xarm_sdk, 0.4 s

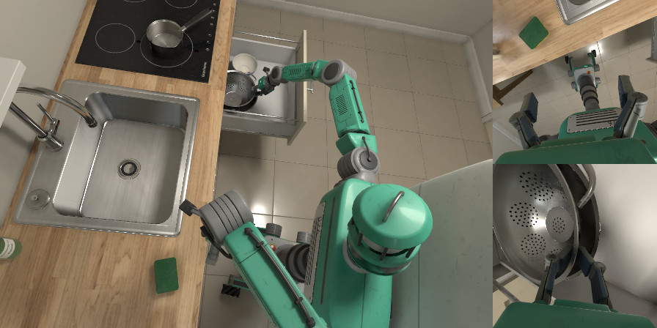R 408 -776 620, 45 3 -89, -88 -12 -45, 4. L 405 39 1177, 0 0 -100, 0 -100 0, 116. Base. Camera 422 133 1887, -5 -37 -93, -96 -23 15
right.set_servo_cartesian([407.6, -776.4, 620.1, -153.2, -1.7, -83.1])
right.set_gripper_position(28)
left.set_servo_cartesian([405.5, 39.2, 1177.1, -179.9, 0.1, 0.0])
left.set_gripper_position(850)
base.move(0.0, 0.0, 0.0)

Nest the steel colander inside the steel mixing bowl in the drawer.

right.set_servo_cartesian([408.8, -775.1, 604.7, -159.1, -1.1, -82.9])
right.set_gripper_position(0)
left.set_servo_cartesian([404.8, 39.2, 1177.5, -179.8, 0.1, 0.0])
base.move(0.1, 0.0, 0.0)
